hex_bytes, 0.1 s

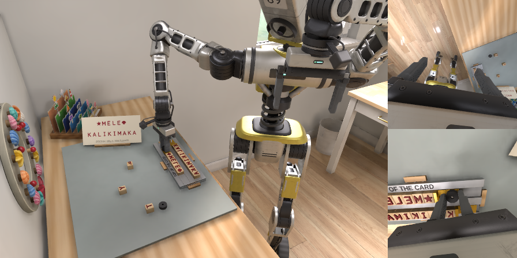R -122 720 969, 0 100 0, -58 0 82, 27. L 248 291 552, 0 100 0, -99 0 16, 110. Base. Camera 766, 0 54 84, 100 0 0

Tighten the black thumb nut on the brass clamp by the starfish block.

8008008008027FF8A5FF8800800800800800800000800800800
